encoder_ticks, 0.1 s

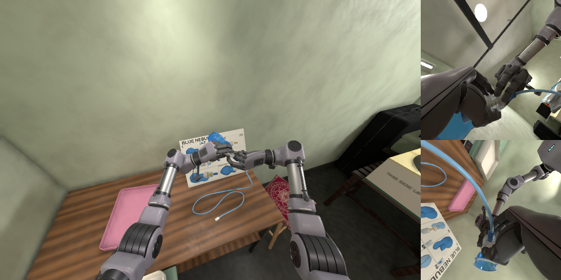R joints 60 3 52 85 -96 -156, 701 -47 324, 58 80 -16, -81 58 -5, 30, tips 15 25 124, 22 68 126, 5 71 126, -11 40 58, -27 38 54. L joints 55 -2 45 110 -71 -108, 713 -29 339, 46 -87 -20, 21 33 -92, 26, tips 14 -19 124, 22 -63 125, 5 -58 126, -12 -42 56, -28 -40 51. Torso joints 469. Base. Head 6 40. Camera 245 9 793, 76 8 -64, 10 -99 0
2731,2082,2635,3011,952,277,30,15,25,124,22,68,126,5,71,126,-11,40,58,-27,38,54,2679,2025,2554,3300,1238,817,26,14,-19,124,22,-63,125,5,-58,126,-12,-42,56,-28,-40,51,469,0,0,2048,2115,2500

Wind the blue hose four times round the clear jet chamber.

2733,2082,2633,3010,953,276,33,16,22,124,22,70,125,5,74,125,-12,40,59,-27,38,54,2677,2025,2557,3299,1238,819,11,20,-64,105,20,-38,115,5,-36,112,-12,-42,56,-28,-40,51,469,0,0,2048,2114,2500
